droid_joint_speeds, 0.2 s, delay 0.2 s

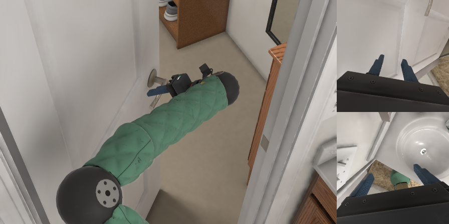R joints 116 22 -94 86 -67 97 -116, 795 14 1195, 0 0 -100, 0 -100 0, 110. L joints -16 134 9 109 79 -93 18, 671 655 1170, 1 81 -58, -22 -57 -79, 48. Torso joints 560. Camera -144 375 2328, 56 17 -81, 30 -95 1

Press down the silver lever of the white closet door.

[0.00, 0.00, 0.00, 0.01, 0.00, 0.00, 0.00, 0.00, -0.62, 0.10, 0.37, -0.59, -0.17, -0.13, 0.23, 0.56, 0.001]
